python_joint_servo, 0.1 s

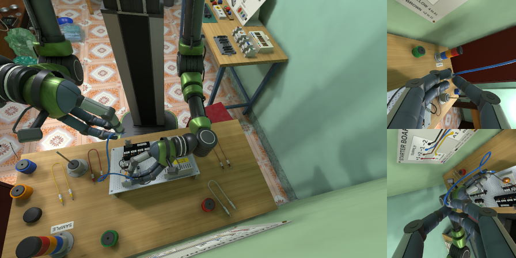R joints -5 18 120 74 -83 140, 532 16 455, 14 69 -71, -13 -70 -70, 0, tips 0 -9 145, 12 8 146, -12 1 144. L joints 3 4 90 102 -80 66, 575 28 253, 45 -79 -41, -21 -54 81, 4, tips 0 11 145, 12 -10 147, -12 -10 147. Torso joints 715. Base. Camera 733 119 801, -49 16 -86, 9 99 13
right.servo_j([-0.082, 0.320, 2.101, 1.299, -1.455, 2.439])
right.gripper.move(0.000)
right.move_thumb(0.000, -0.009, 0.145)
right.move_index(0.012, 0.008, 0.146)
right.move_middle(-0.012, 0.001, 0.144)
left.servo_j([0.054, 0.068, 1.562, 1.775, -1.399, 1.156])
left.gripper.move(0.004)
left.move_thumb(0.000, 0.011, 0.145)
left.move_index(0.012, -0.010, 0.147)
left.move_middle(-0.012, -0.010, 0.147)
torso.move(0.715)
base.move(0.000, 0.000, 0.000)

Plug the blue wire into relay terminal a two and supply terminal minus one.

right.move_thumb(0.000, -0.005, 0.143)
right.move_index(0.012, -0.001, 0.142)
right.move_middle(-0.012, 0.000, 0.144)
left.gripper.move(0.000)
left.move_thumb(0.000, 0.008, 0.145)
left.move_index(0.012, -0.006, 0.147)
left.move_middle(-0.012, -0.004, 0.147)
